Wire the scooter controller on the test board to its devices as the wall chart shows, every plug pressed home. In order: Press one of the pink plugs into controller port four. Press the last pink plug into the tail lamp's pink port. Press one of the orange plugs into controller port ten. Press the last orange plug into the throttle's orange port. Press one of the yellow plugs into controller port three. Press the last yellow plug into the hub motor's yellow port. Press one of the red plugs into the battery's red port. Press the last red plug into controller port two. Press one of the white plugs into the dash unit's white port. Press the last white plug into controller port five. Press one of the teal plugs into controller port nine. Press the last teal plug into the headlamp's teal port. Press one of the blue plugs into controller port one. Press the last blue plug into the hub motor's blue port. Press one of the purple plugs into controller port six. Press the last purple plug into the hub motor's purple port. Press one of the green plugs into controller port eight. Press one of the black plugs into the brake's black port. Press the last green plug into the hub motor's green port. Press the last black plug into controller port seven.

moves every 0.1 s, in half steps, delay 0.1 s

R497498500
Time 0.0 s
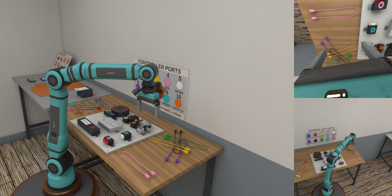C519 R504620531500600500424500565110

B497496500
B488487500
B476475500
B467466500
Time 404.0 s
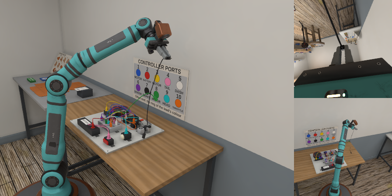C519 R526541523549554431581500558012

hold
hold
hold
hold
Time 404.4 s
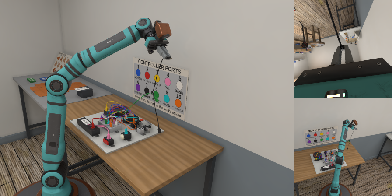C519 R526541523549554431581500558012

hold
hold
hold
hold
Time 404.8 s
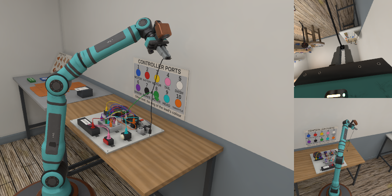C519 R526541523549554431581500558012

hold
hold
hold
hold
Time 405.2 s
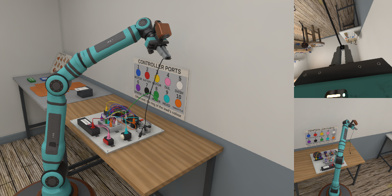C519 R526541523549554431581500558012

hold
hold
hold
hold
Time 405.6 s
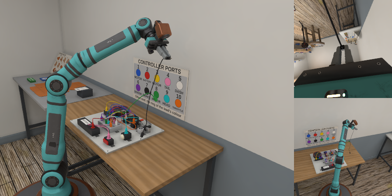C519 R526541523549554431581500558012

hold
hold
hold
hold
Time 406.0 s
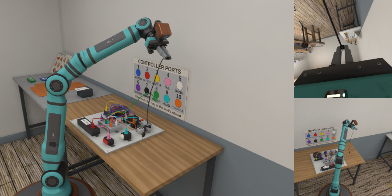C519 R526541523549554431581500558012

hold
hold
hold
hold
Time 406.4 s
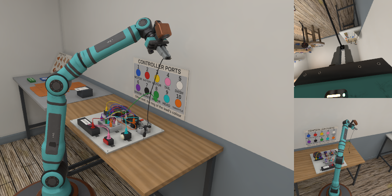C519 R526541523549554431581500558012

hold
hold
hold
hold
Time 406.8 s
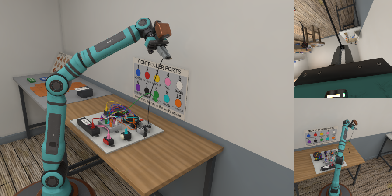C519 R526541523549554431581500558012

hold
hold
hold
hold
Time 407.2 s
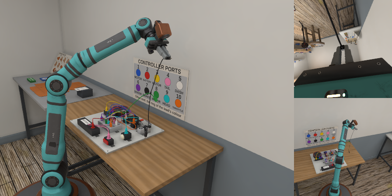C519 R526541523549554431581500558012

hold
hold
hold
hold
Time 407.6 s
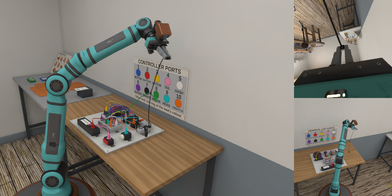C519 R526541523549554431581500558012

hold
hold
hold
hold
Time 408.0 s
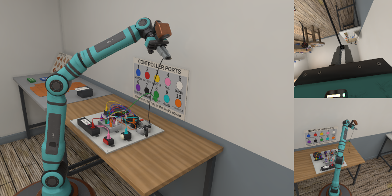C519 R526541523549554431581500558012

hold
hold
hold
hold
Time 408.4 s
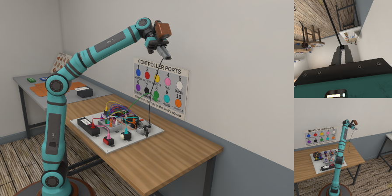C519 R526541523549554431581500558012

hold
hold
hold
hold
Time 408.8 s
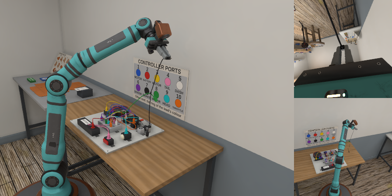C519 R526541523549554431581500558012

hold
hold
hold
R491502491
R487508481
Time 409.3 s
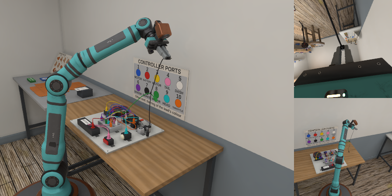C519 R526541523549554431581500558012

R476518461503502500500
R468530442504504501500
R459540424503506502500
R450548408503508502500
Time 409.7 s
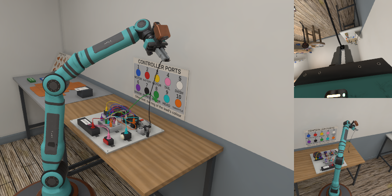C519 R523543519549554432582500558012

R448556403503508502500
R449562405505510503500
R459570417505510503500
R469578434505512503500
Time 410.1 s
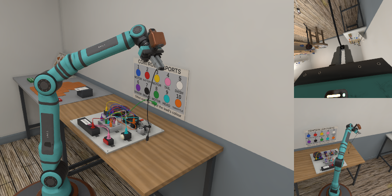C519 R517552505545556431584500555012

R486588458505512503500
R499594478505512503500
R508596498505514503500
R516596516505516503500
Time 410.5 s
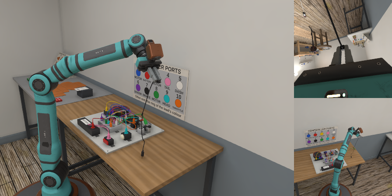C519 R514564497540559430587500549012

R523594533505518503500
R528590546505520503500
R529586554505522503500
R532584561505522502500
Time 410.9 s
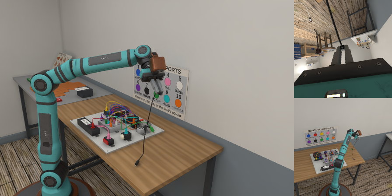C519 R517579500533561428591500542012

R531582561506522502500
R529580563506522502500
R527578563504522501500
R524576562504522501500
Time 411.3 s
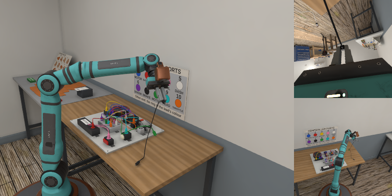C519 R522592509524563426595500531012

R519572562504522501500
R517568560502522501500
R513566560502522500500
R512566562502522500500
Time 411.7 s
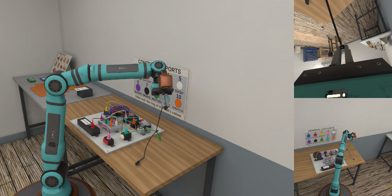C519 R527605520514564425598500518012

R512564561502522500500
R512564560502520500500
R510560555502520500500
R508554551502518500500
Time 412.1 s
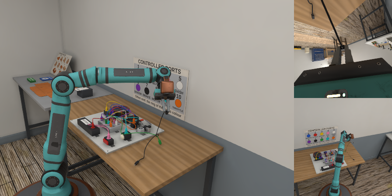C519 R529614528507565424600500509012

R505542540502514500500
R503528528502510500500
R500516518
hold
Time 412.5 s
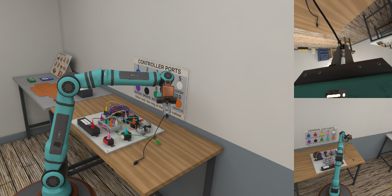C519 R530621535500565424600500500012

hold
hold
hold
hold
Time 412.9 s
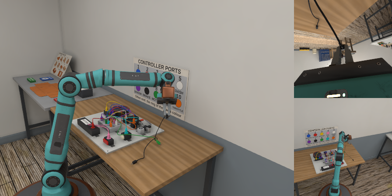C519 R530623536499566425600500499012

hold
hold
hold
hold
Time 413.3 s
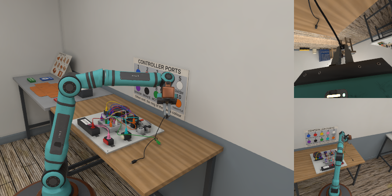C519 R530623536499566425600500499012

R490498500500502500500
R480498502500506500500
R456502506500512500500
R432506511500518500500
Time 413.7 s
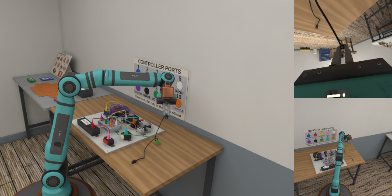C519 R529623536498566425600500498012

R402512515500526500500
R381520516500534500500
R367532513500540500500
R363544503500542500500
